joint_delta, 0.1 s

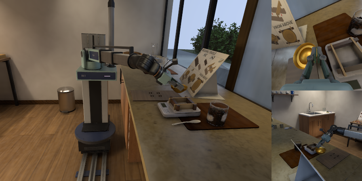R joints -25 94 170 180 -126 69 -54, 794 532 97, 4 85 -52, 95 -20 -25, 2. Torso joints 563. Base. Camera 1541 178 352, -93 15 -34, 14 99 5

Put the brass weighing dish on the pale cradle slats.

R502503502502500503501498 B500500500
